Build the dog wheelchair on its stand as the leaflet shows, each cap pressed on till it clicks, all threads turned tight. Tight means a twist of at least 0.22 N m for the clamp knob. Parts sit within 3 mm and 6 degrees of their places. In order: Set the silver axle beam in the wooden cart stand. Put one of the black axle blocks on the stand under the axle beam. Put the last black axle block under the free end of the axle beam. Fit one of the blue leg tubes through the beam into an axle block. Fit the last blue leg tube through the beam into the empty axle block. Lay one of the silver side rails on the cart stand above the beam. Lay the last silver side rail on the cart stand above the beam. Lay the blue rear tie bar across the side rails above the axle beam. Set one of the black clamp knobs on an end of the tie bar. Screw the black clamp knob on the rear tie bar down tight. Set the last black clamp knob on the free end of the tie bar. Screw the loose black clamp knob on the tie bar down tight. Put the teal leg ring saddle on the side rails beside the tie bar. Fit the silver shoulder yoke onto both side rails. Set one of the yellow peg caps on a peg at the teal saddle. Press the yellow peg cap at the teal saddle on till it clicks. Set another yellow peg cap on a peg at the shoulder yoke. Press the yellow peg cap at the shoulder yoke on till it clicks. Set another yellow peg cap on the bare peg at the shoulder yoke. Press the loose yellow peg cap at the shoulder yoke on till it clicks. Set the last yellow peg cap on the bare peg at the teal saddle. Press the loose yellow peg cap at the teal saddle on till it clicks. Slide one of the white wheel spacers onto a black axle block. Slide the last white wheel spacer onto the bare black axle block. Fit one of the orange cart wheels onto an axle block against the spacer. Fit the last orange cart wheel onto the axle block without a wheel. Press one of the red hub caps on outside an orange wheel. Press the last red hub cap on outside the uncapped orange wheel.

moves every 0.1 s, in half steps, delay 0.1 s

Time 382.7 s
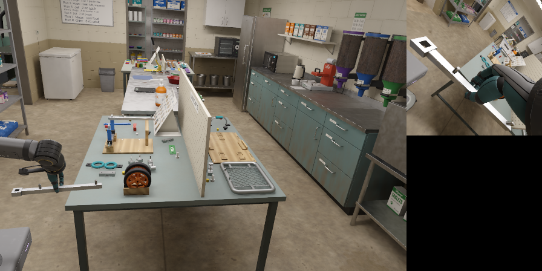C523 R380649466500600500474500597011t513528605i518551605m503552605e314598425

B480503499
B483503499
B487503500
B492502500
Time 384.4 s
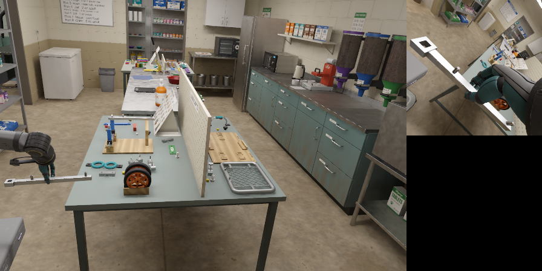C523 R369649481500600500475500597011t513528605i518551605m503552605e302598442

B503558495
B504563494
B505567494
B505570494
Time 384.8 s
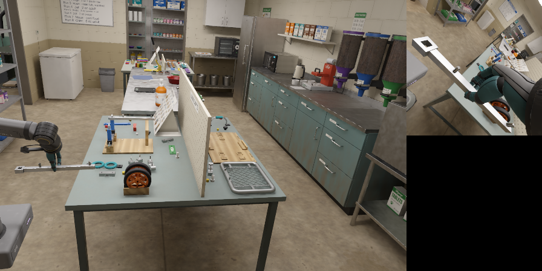C523 R365649507500600500477500597011t513528605i518552605m503552605e297598472

B504572494
B504574494
B505575494
B505576494
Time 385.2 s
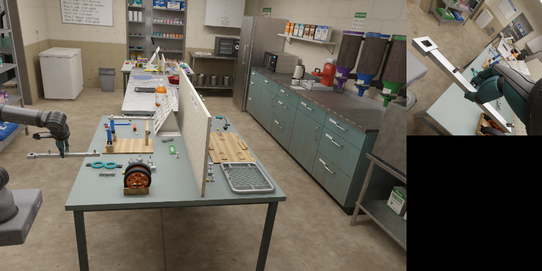C523 R360649536500600500479500598011t513528605i518552605m503552605e292598503

B505575493
B505574493
B505572494
B504569495
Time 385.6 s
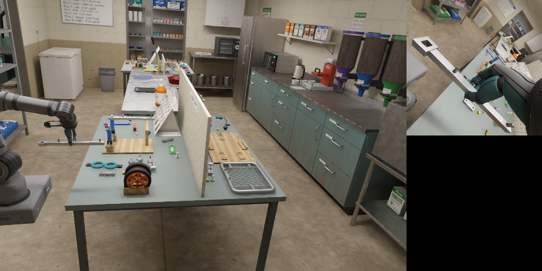C523 R357649566500600500481500598011t513528605i518552605m503552605e288598533

B504566495
B504562494
B504558495
B503553495
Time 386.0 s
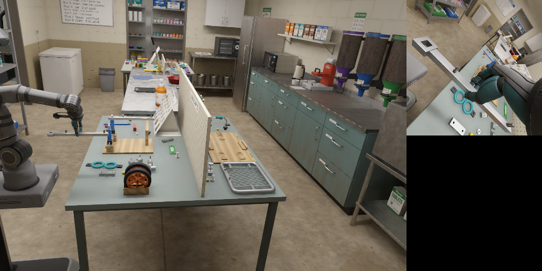C523 R354649592500600500482500598011t513528605i518552605m503552605e284598560

B503547496
B502541497
B502535497
B502528497
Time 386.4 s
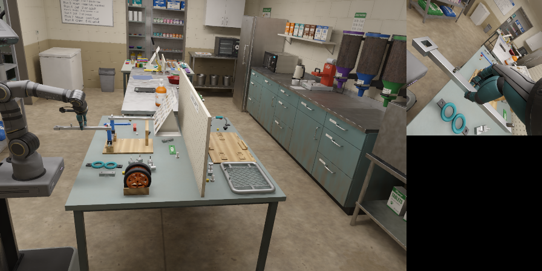C523 R352649610500600500483500599011t513528605i518552605m503552605e282598577

B501521498
B501513499
B500506500
Rt500512496
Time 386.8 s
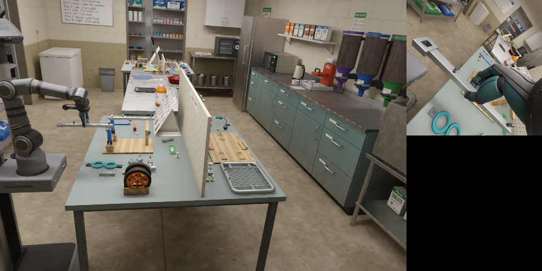C523 R352649618500600500484500599011t513528605i518552605m503552605e282598583

hold
hold
hold
R518500512
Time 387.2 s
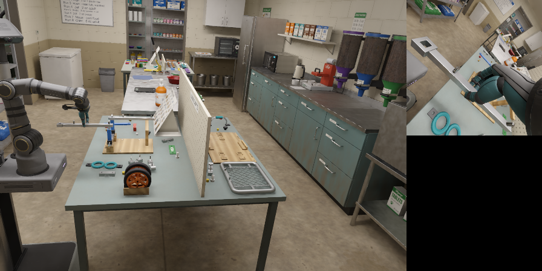C523 R352649618500600500484500599011t513528605i518551605m503552605e282598584

R539500527
R566500549
R588502565
R601502577
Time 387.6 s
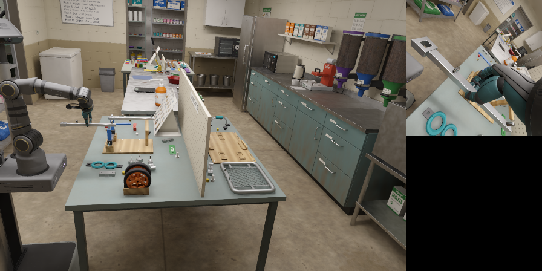C523 R356649621500600500483500599011t513528605i518551605m503552605e287597583

R611502584
R614502587
R615502589
R615502589
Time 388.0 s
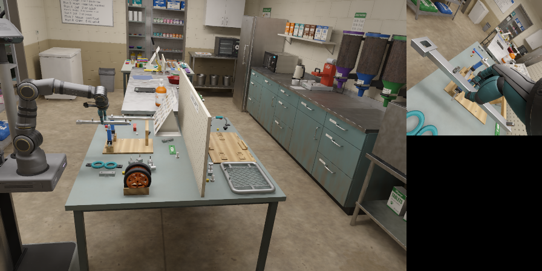C523 R373650635499600499483500599011t513528605i518552605m503552605e307597584

R614502587
R611504584
R604504578
R584510562
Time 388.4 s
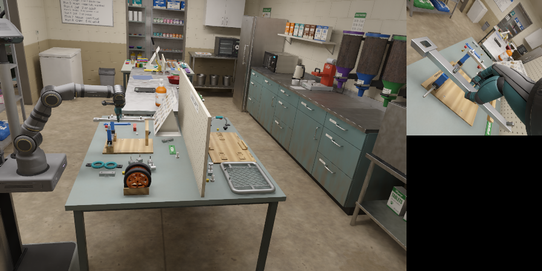C523 R392650649499600500483500599011t513528605i518551605m503552605e329606589

R560514545
R534514525
hold
hold
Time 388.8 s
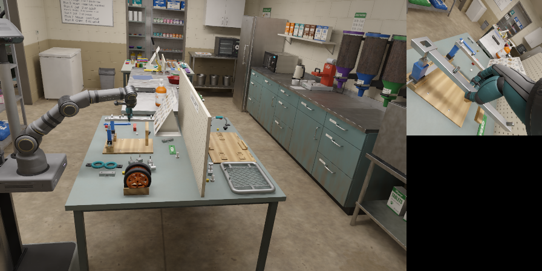C523 R403653658499600500483500599011t513528605i518552605m503552605e342619597

hold
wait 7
R499496498
hold
hold
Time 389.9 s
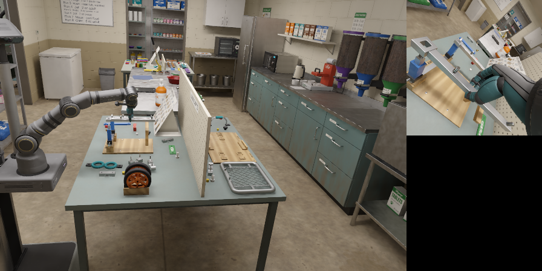C523 R404653658500600500484500599011t513528605i518552605m503552605e343619598

R499500498
R500504500498500501500
R500510500498498501500
R500512500
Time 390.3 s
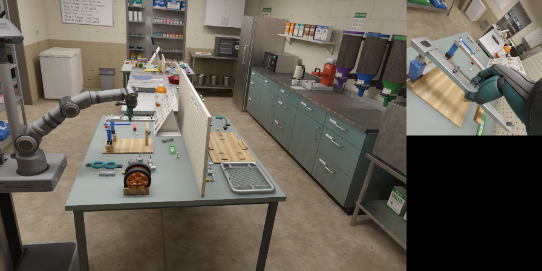C523 R404654659500600499483501599011t513528605i518552605m503552605e343620598

R499514498
R499512498498498501500
R501512497
R501514497
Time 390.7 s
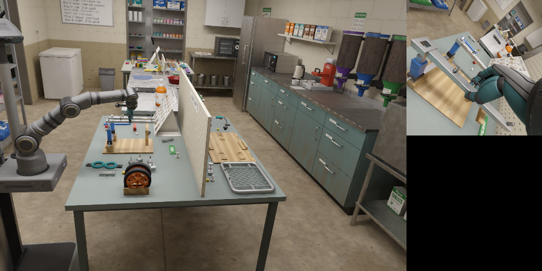C523 R404656659499600499482501598011t513528605i518552605m503552605e343620598

R501514497
R499514498
R499512498
R499514498
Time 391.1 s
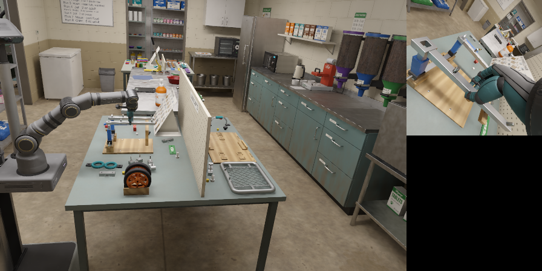C523 R404658658499600498482502598011t513528605i518552605m503552605e343620598

R500512500
R500512500
R499514498
R501514497
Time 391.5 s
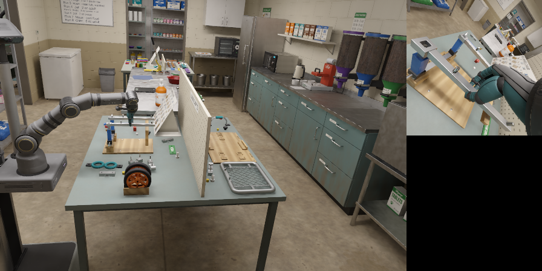C523 R404661659499600498482502598011t513528605i518551605m503552605e343620597

R501514497
R499512498
R499512498
R499512498
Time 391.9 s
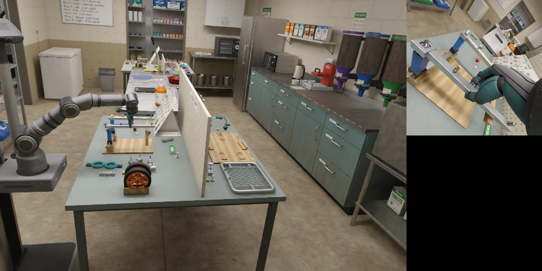C523 R404664659499600498482502598011t513528605i518551605m503552605e343620597

R501514497
R499514498
hold
hold
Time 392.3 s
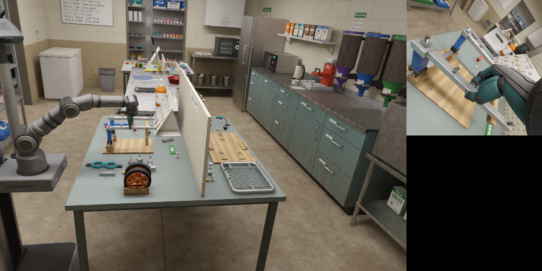C523 R404666659499600498482502598011t513528605i518551605m503552605e343620597

hold
hold
R501500497500502500500
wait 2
R501498497
